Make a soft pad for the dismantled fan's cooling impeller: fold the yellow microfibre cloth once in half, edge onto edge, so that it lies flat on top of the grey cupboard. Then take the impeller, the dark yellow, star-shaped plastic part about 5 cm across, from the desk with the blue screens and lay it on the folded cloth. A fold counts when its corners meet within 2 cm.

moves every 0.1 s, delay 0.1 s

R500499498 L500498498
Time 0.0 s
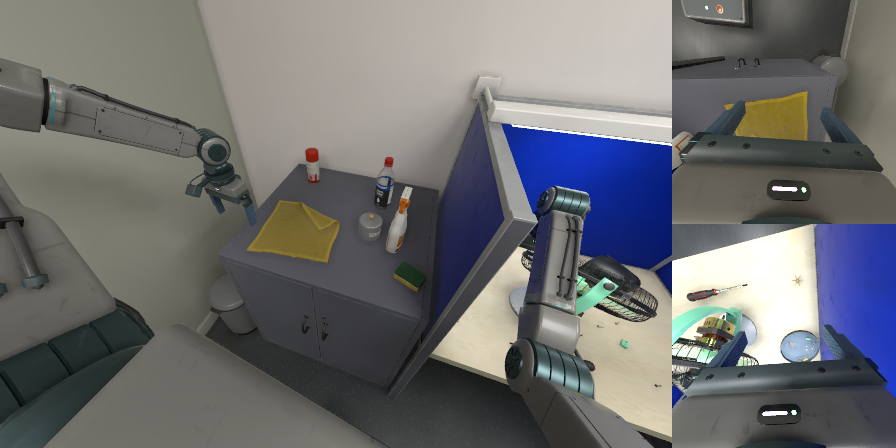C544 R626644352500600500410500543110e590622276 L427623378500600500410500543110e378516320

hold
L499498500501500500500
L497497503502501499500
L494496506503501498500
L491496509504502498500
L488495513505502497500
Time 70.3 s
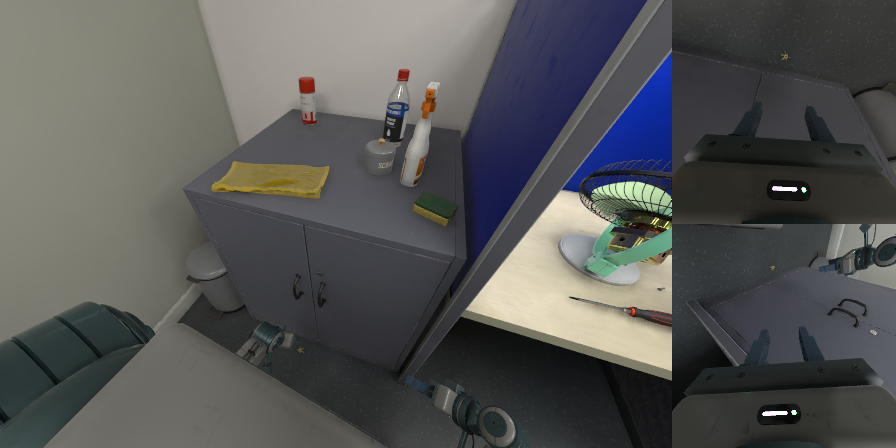C544 R552694290447567552430430518042e542654180 L451741337506594533402500519062e413651243

R500524499e500525499 L500524499e500525500
R500524499e500525500 L500524499e500525500
R501524499e500525500 L500524499e500525500
R500523500e500525500 L500523500e499525500
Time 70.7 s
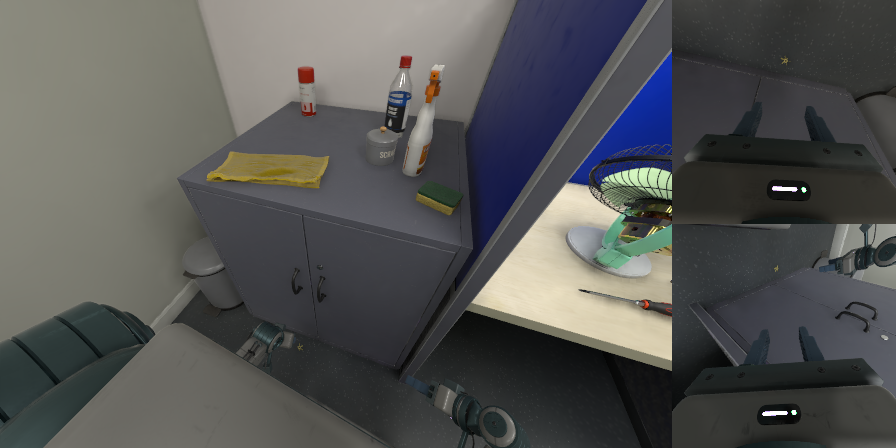C544 R552694290447567552430430518042e542654180 L451741336506594533402500519062e413651243

R500521500e500525500 L500521500e499525499
R500518500e500525500 L500518500e497524499
R500515499e500521500 L500515500e497520499
R500511499e500515500 L500511499e498514499
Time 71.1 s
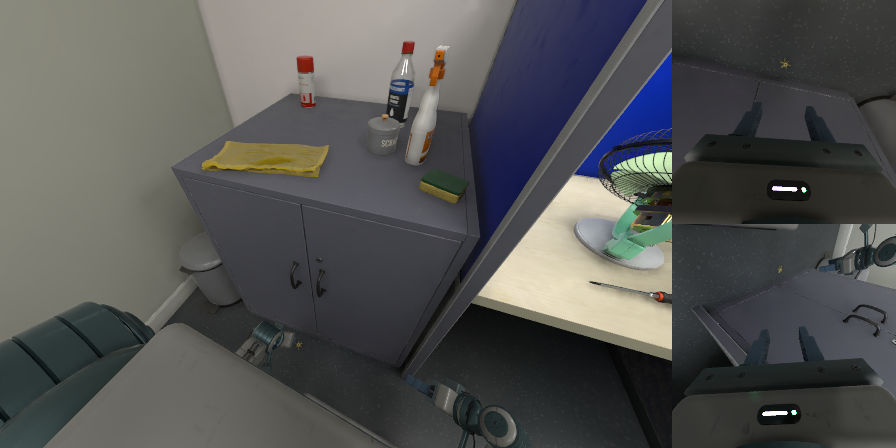C544 R552693290447567552430430518042e542654180 L451739337506594534402500519062e413651243

R500507499e500508500 L500507499e500508500
hold
hold
hold
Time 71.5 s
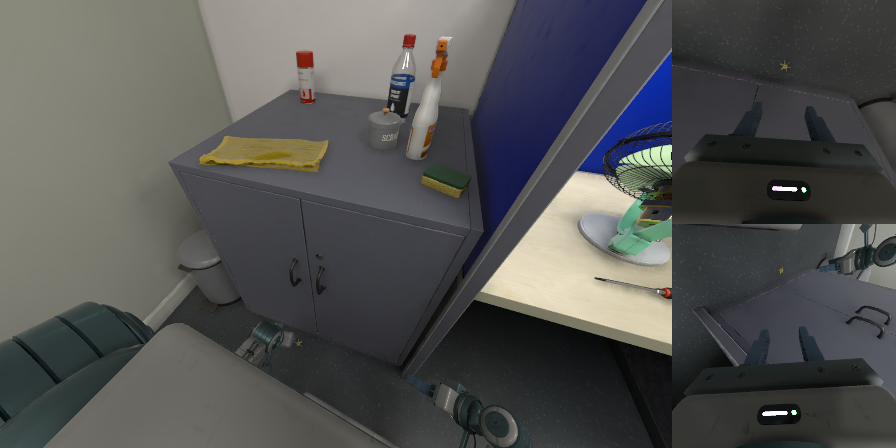C544 R552693290447567552430430518042e542655180 L451739336506594533402500519062e413652243

R500500500
R500503500e500504500 L500503500e500504500
R500509500e500510500 L500509500e500510500
R500516500e500517500 L500516500e500517500
R500522500e500522500 L500522500e500522500
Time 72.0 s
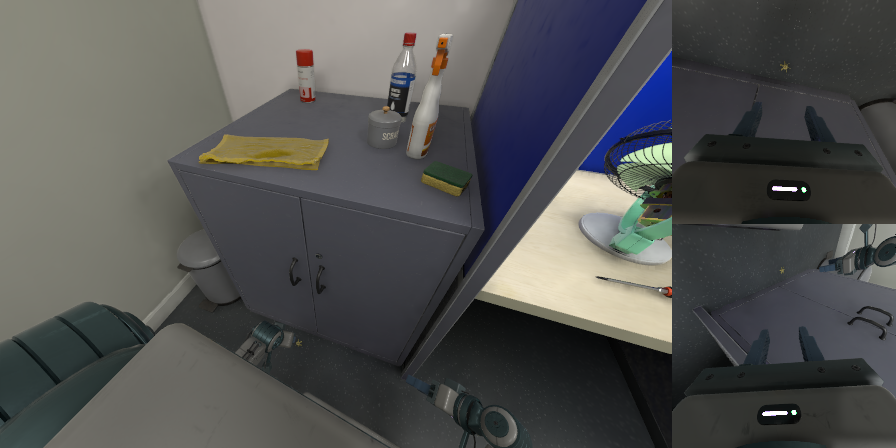C544 R552693290447567552430430518042e542655180 L451739336506594533402500519062e413652243

R500528500e500525500 L500528500e502525501
R500529499e500525500 L500529500e502526501
R500527499e500525499 L500527500e501525500
R500525499e500525499 L500524500e500525500
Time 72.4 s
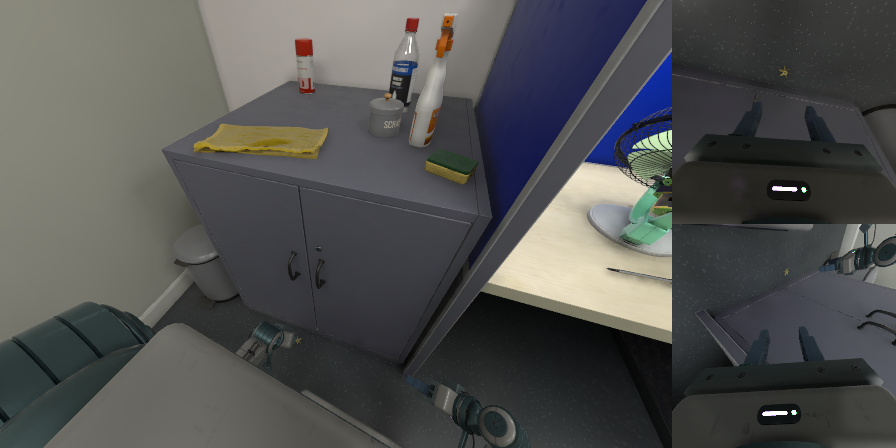C544 R552694290447567553430430518042e542654180 L451741337506594533402500519062e413651243

R500524500e500525500 L500523499e500525500
R500525500e500525500 L500524499e500525500
R500525500e500525500 L500525500e500525500
R500525499e500525500 L500525500e500525500
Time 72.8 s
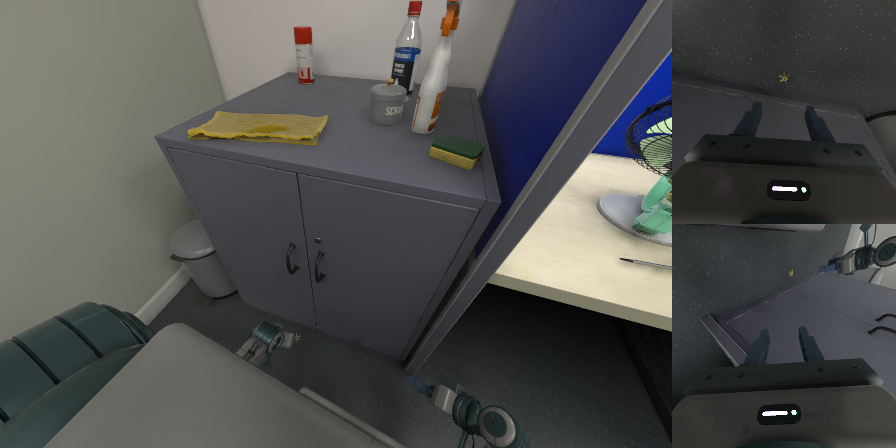C544 R552694290447567553430430518042e542654180 L451741336506594533402500519062e413651243

R500524499e500525500 L501524500e500525500
R500524499e500525500 L500523500e500525500
R501523500e500525500 L500522500e499525500
R501523500e500525500 L500523500e499525500
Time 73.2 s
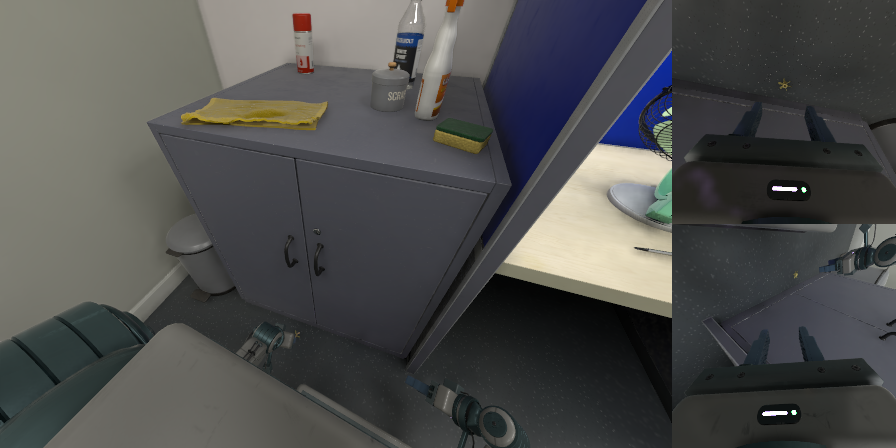C544 R552694290447567552430430518042e542654180 L451741337506594533402500519062e413651243

R500524500e500525500 L500524500e500525500
R500524500e500525500 L500524500e500525500
R500522500e500525500 L500522500e499524499
R500517500e500525500 L500517500e497523498
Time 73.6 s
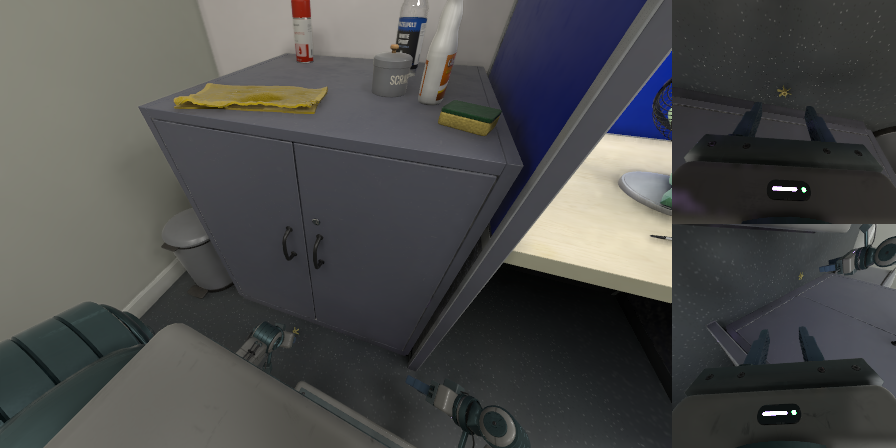C544 R552694290447567552430430518042e542654180 L451740337506594533402500519062e413651243

R500510499e500517499 L500510499e497516498
hold
hold
hold
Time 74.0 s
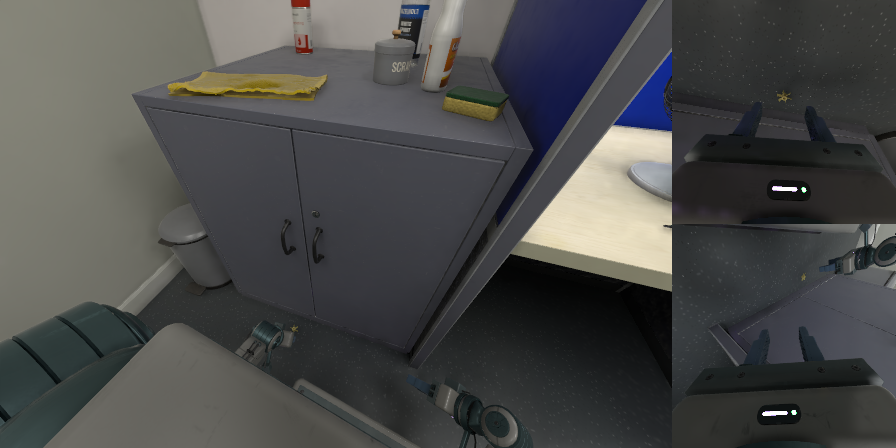C544 R552693290447567552430430518042e542655180 L451739336506594533402500519062e412652243

hold
R500500500
hold
L500501502
L501505505500502500500
L502512511500504500500
L503521518500508500500
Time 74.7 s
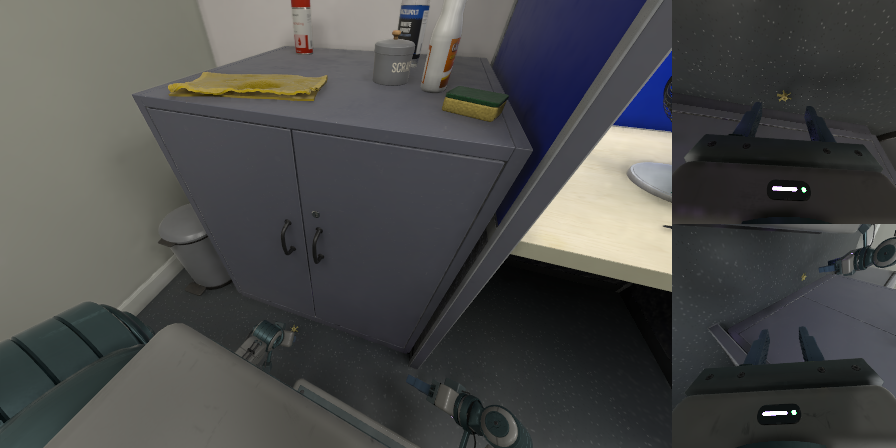C544 R552693290447567552430430518042e542655180 L451742339507594533402500522062e414653245

L504528525500510500500
L504533528500511500500
L504533529500512500500
L504532528500512500500
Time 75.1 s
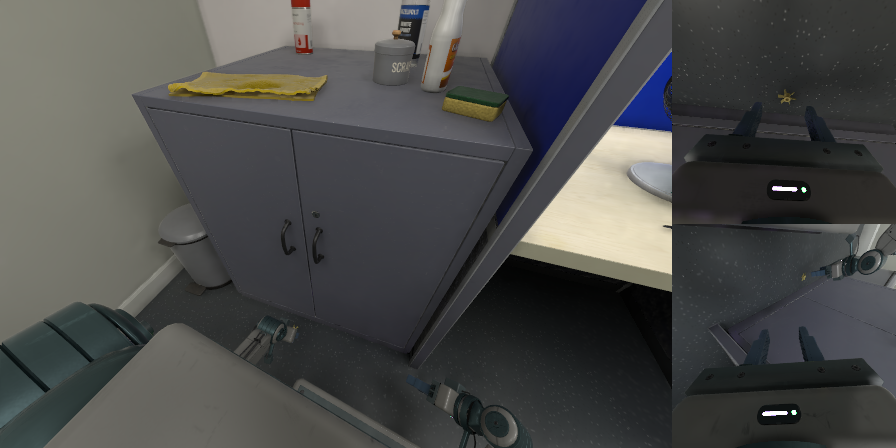C544 R552693290447567552430431518042e542655180 L453754349512594532406500535062e419655256

L504527524501510500500
L503519518501507500500
L502511510500504500500
L501504505500502500500
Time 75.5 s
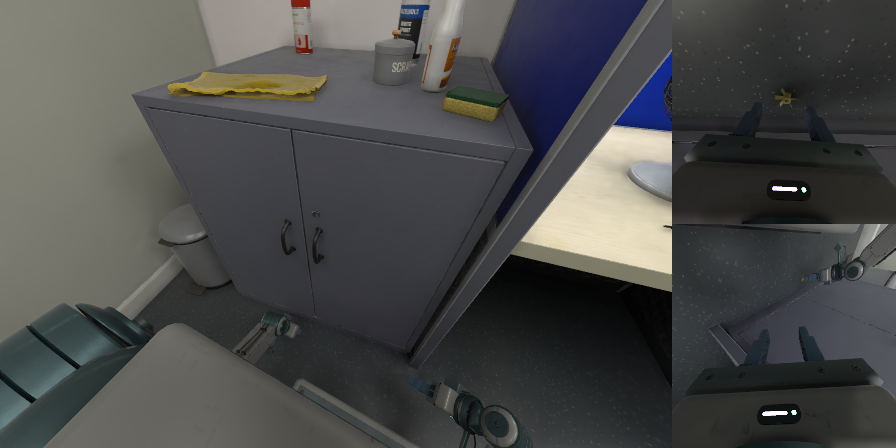C544 R552693290447567552430430518042e542655180 L453761354515594531410500543062e425656267

hold
hold
hold
L499505502
L499511504500501500500
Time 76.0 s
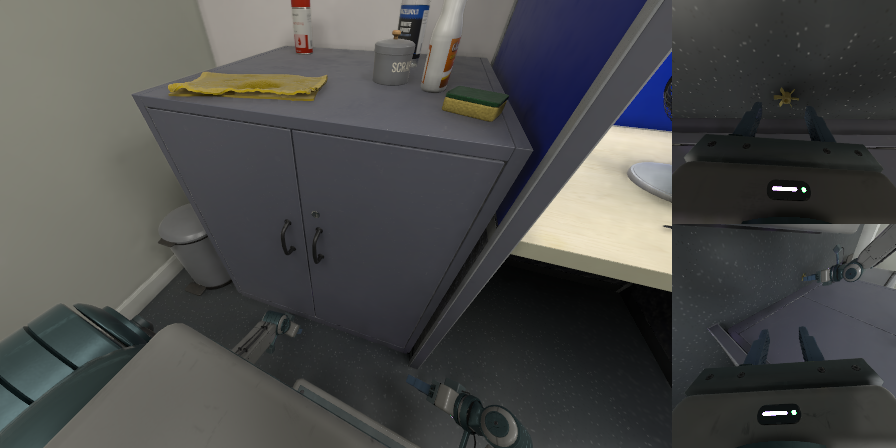C544 R552693290447567552430430518042e542655180 L453761355515594531410500543062e425656268

L500515505
L501514503
L501513502
L500511501
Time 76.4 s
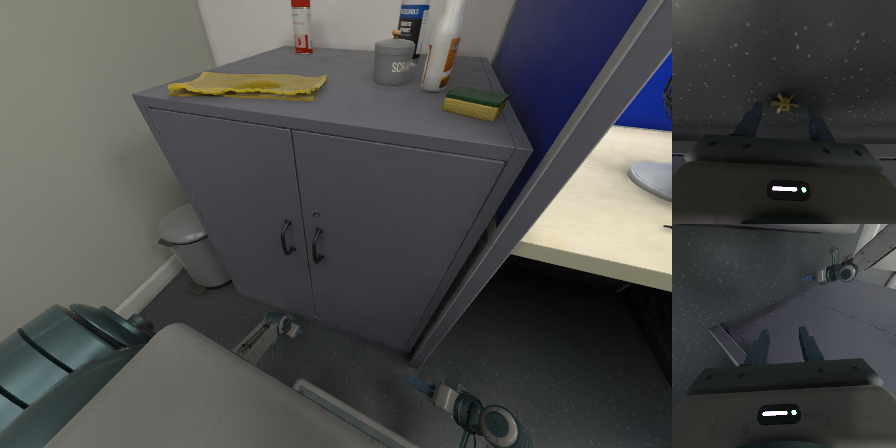C544 R552693290447567552430430518042e542655180 L454767356515594531410500544062e429657273

hold
L500502500
hold
hold
L500499500
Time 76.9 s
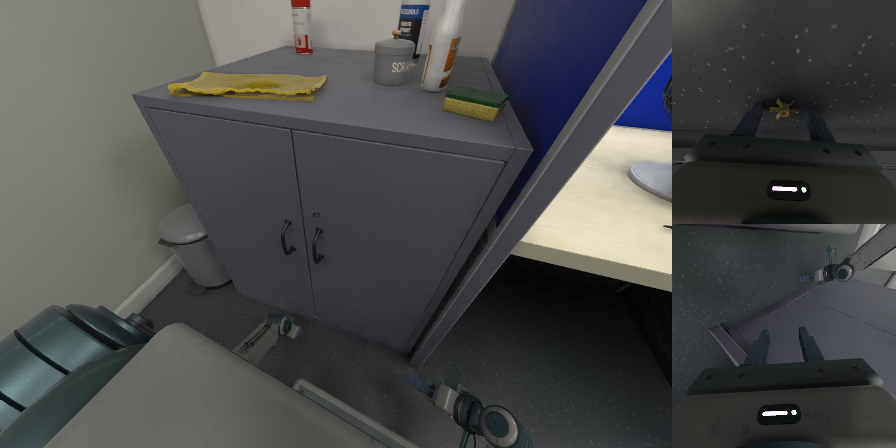C544 R552693290447567552430430518042e542655180 L454769356515594531410500544062e430657274

L500499500500500500497
hold
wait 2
L500499500500500500497
hold
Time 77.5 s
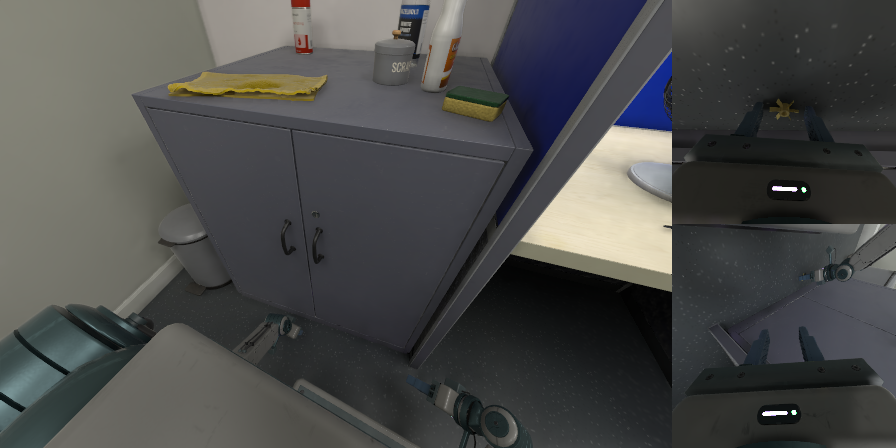C544 R552693290447567552430430518042e542655180 L454769356515594531410500544056e430657274

L500499500500500500497
hold
L500498500500500500497
hold
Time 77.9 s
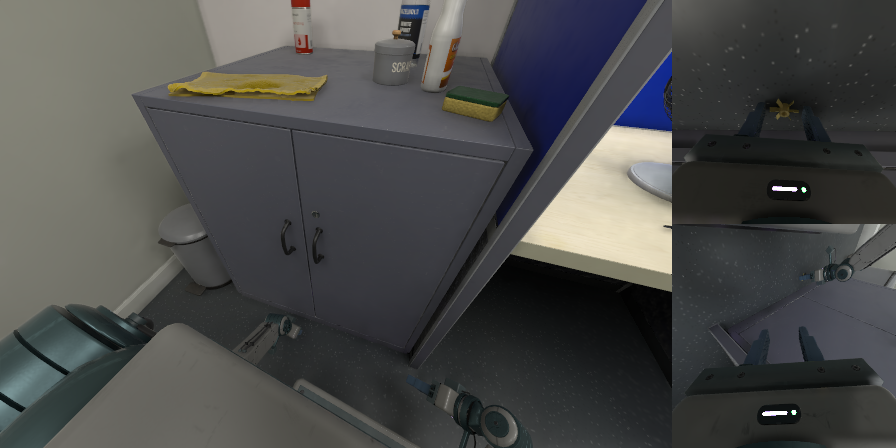C544 R552693290447567552430430518042e542655180 L454769356515594530410500544050e430657275

L500498500500500500497
L500499500
L500499500501500500497
hold
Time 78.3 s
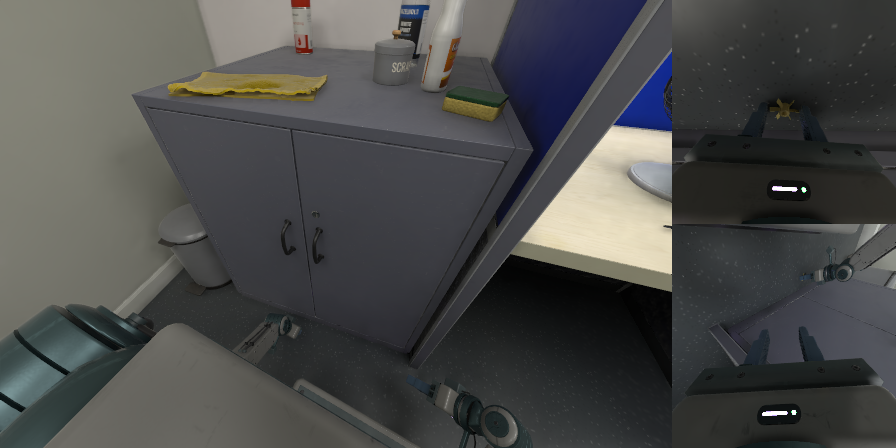C544 R552693290447567552430430518042e542655180 L454769356515594531410500544044e430657275

L500499500500500500497
hold
L500499500500500500497
hold
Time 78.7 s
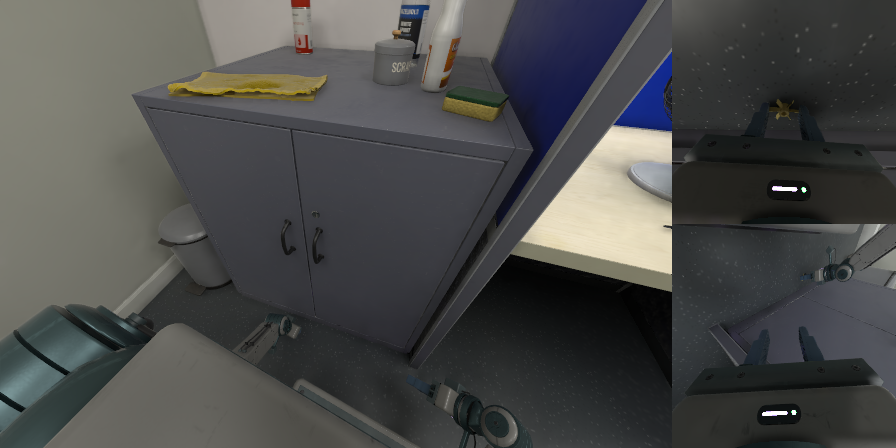C544 R552693290447567552430430518042e542655180 L454769356515594531410500544041e430657275

hold
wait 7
L500493499
L499485498
L498474495
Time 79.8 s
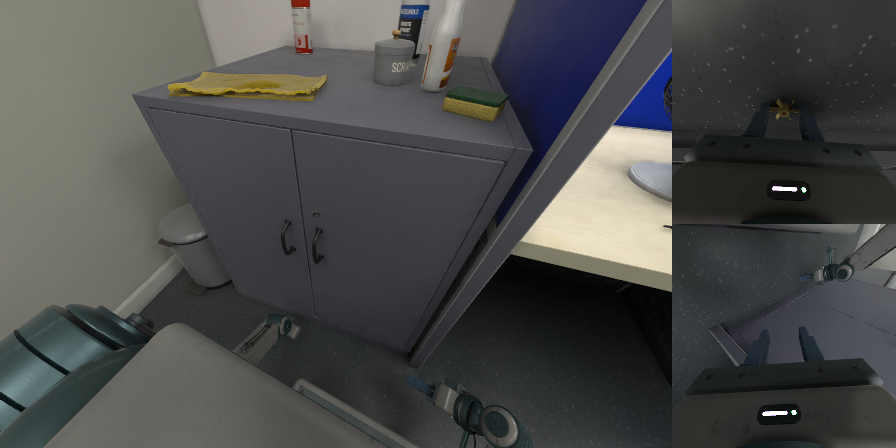C544 R552693290447567552430430518042e542655180 L454767356515594531410500544041e429657273

L497466491
L497457484500499500500
L497451476500497500500
L497447470500497500500
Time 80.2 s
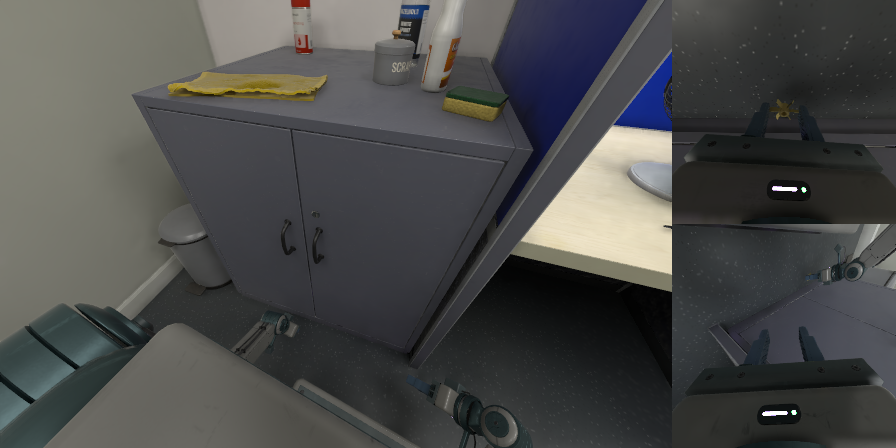C544 R552693290447567552430430518042e542655180 L453753351515594531410500543041e420656261

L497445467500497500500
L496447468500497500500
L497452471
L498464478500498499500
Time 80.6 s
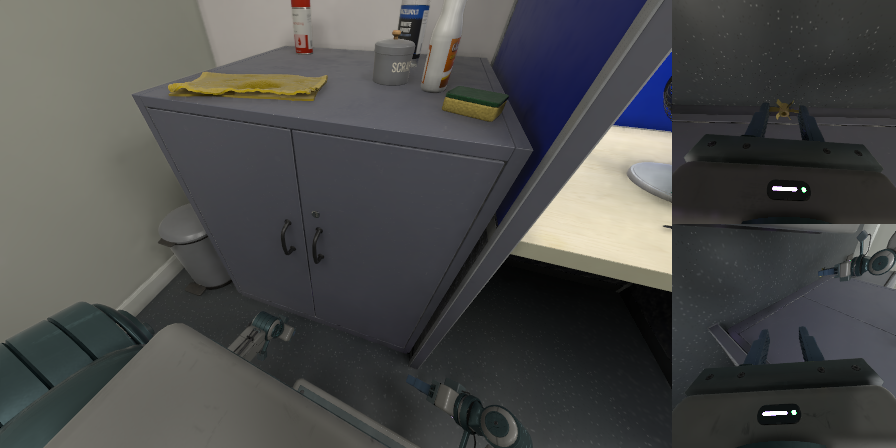C544 R552693290447567552430430518042e542655180 L451735340513594531408500540041e409651247

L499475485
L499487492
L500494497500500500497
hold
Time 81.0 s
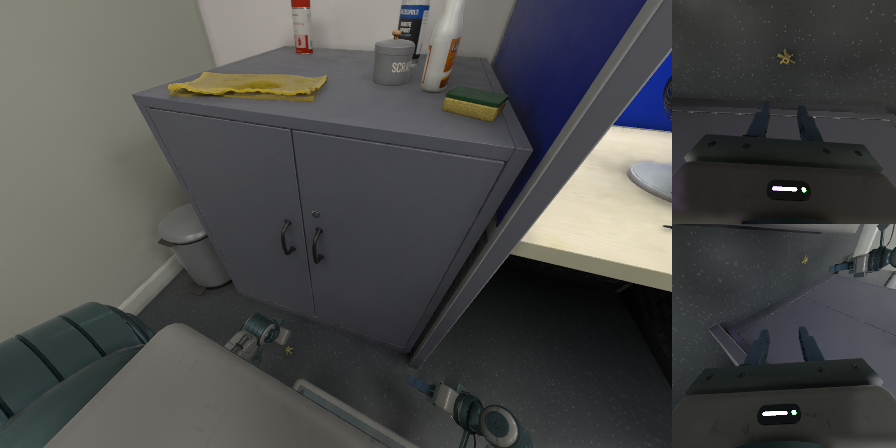C544 R552693290447567552430430518042e542655180 L451729336514594531408501539039e405649243

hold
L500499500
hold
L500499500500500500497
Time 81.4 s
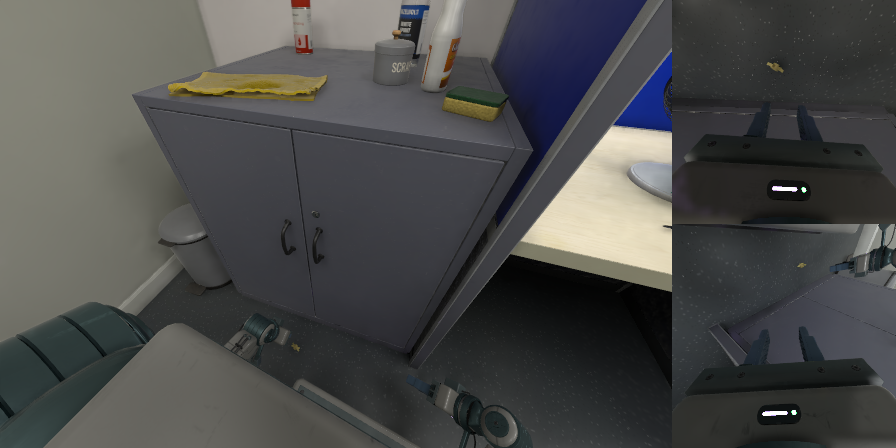C544 R552693290447567552430430518042e542655180 L451729336514594531408500539036e405649243

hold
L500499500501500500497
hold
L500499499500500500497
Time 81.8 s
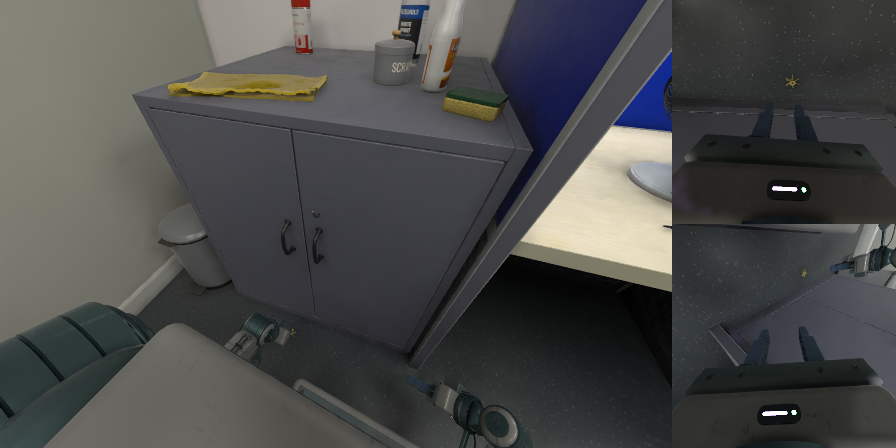C544 R552693290447567552430430518042e542655180 L451729336514594532408500539030e405649243

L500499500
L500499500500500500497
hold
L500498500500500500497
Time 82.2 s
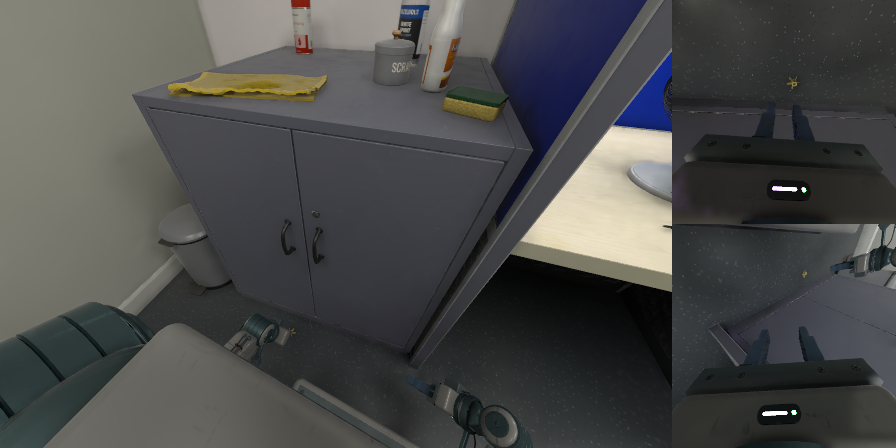C544 R552693290447567552430430518042e542655180 L451729336514594532408500539024e405649243

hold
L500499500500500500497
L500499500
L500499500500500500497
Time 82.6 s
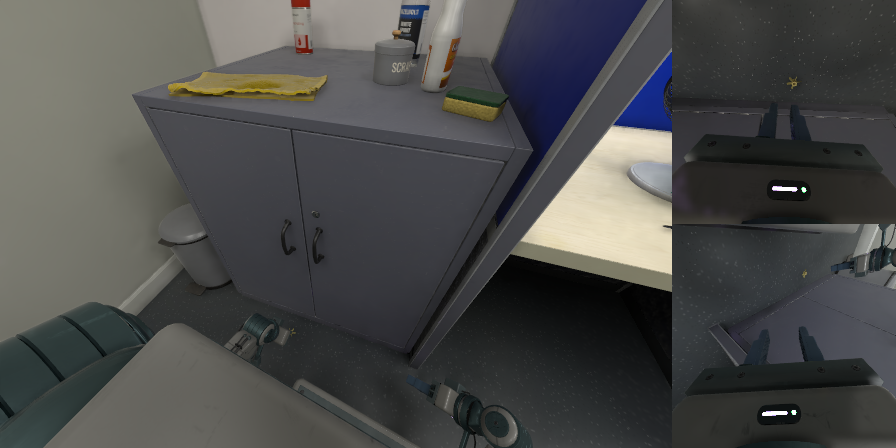C544 R552693290447567552430430518042e542655180 L451729336514594531408500539018e405649243

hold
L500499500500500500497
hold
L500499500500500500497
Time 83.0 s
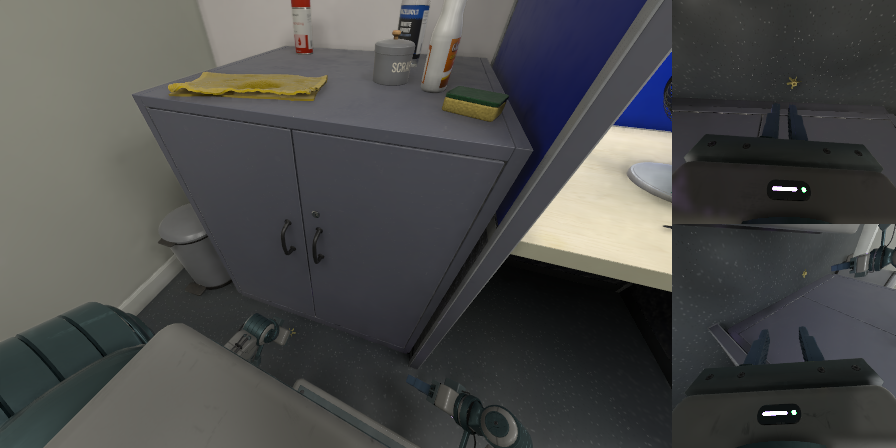C544 R552693290447567552430430518042e542655180 L451729336514594531408501539012e405649243

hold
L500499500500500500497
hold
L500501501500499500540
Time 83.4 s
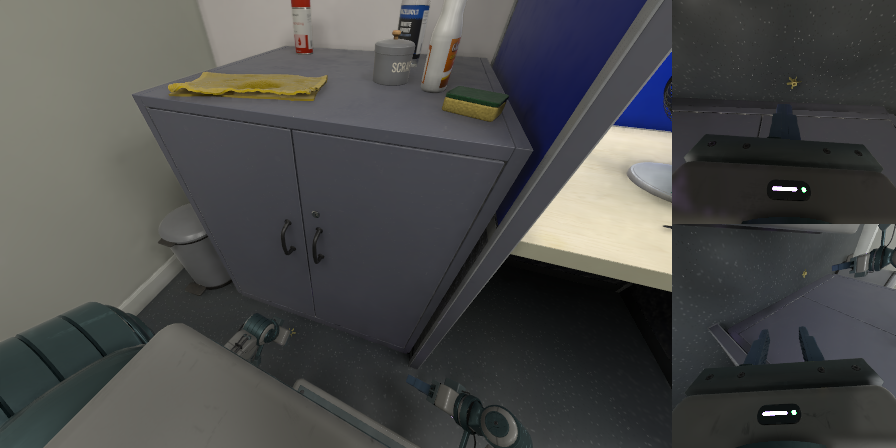C544 R552693290447567552430430518042e542655180 L451729336514594531408501539000e405649243

L500505503500498500540
L500514508500496500540
L499524513499492501540
L498534519499489501540
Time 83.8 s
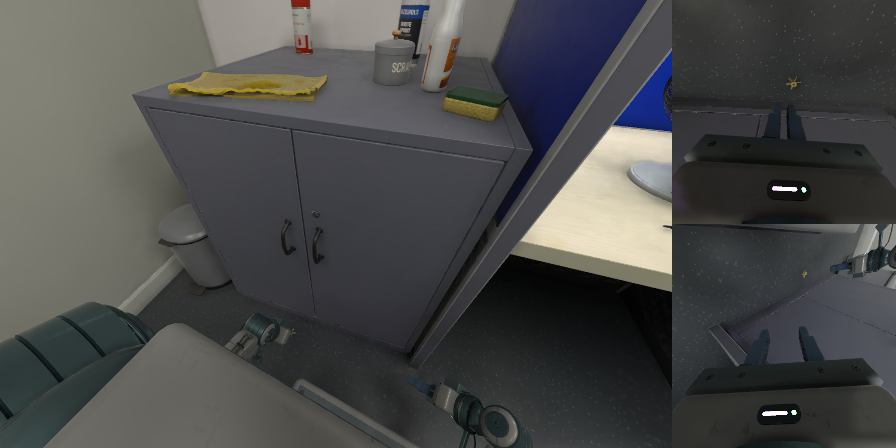C544 R552693290447567552430430518042e542655180 L451732338513594531407501536030e408651245

L498542523499486501522
L498546525499486500500
L498547524498485500500
L498543521498488501500
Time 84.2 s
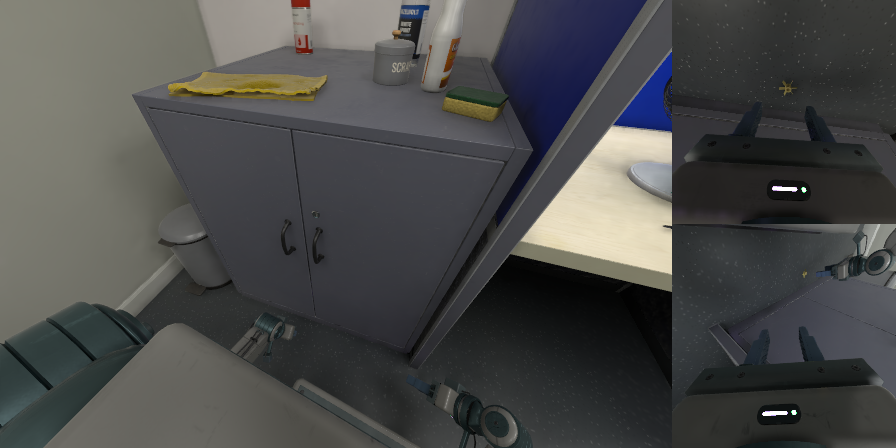C544 R552693290447567552430431518042e542655180 L450750347506595531402500518062e419655256

L500537516499491501500
L501528511
L502520507500498500500
L501512504
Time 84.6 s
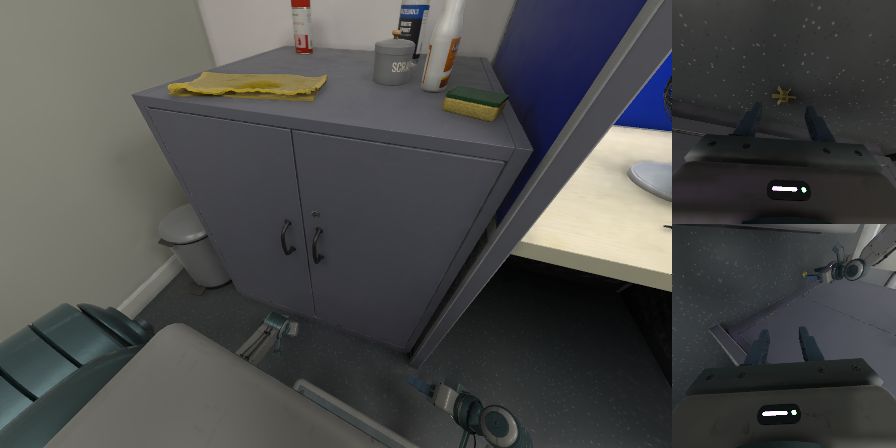C544 R552693290447567552430430518042e542655180 L450761352503595531400500510062e427657265

hold
L500501501
hold
hold
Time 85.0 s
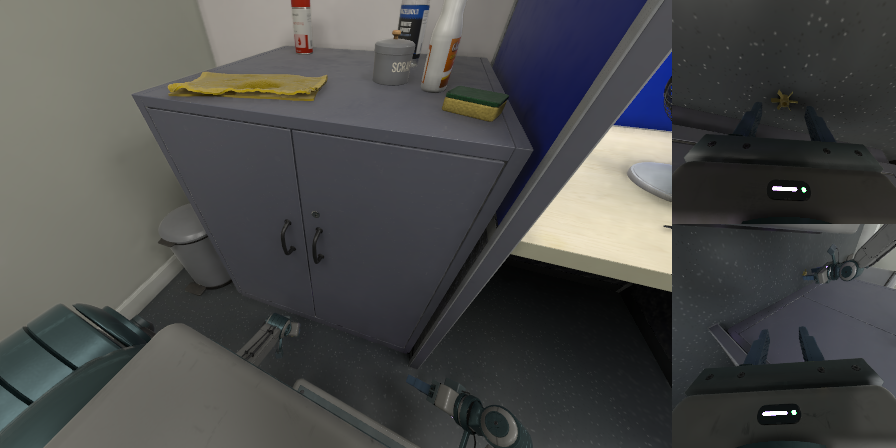C544 R552693290447567552430430518042e542655180 L450763353503595530400500510062e428657267

hold
L500503500500499500497
L500507500
L500510500
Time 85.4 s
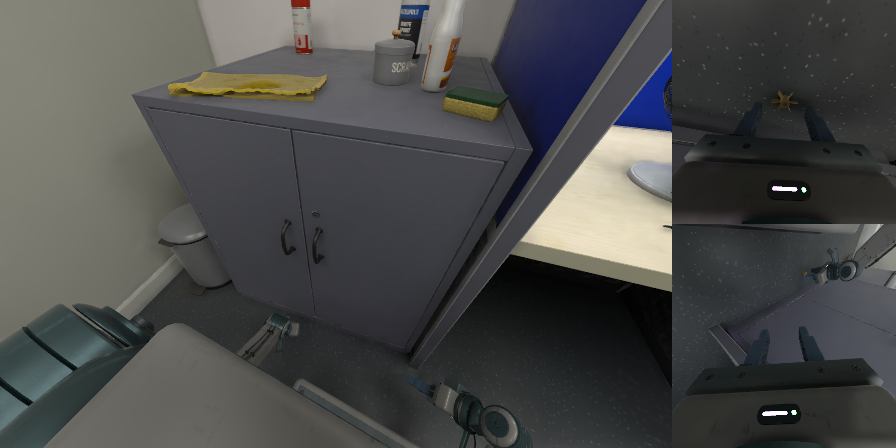C544 R552693290447567552430430518042e542655180 L450765353503595530400500509059e428657268

L500510501501499500497
L500509501
L499508500
hold
